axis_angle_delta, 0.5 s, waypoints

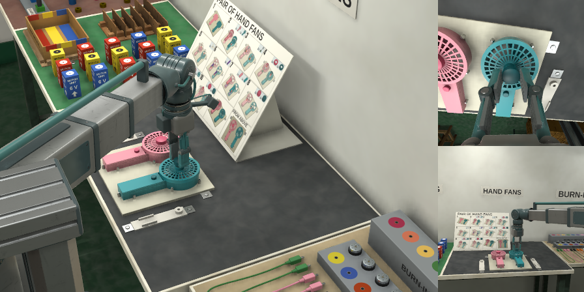R 464 -520 75, 0 0 -100, -98 -18 0, 27. Camera -844 -40 1084, 75 -33 -58, -41 -91 -1

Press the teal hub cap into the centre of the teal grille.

position: 0.2 0.1 -0.9; rotation: 0.32 -0.94 -0.14 0.2; gripper: 1.6
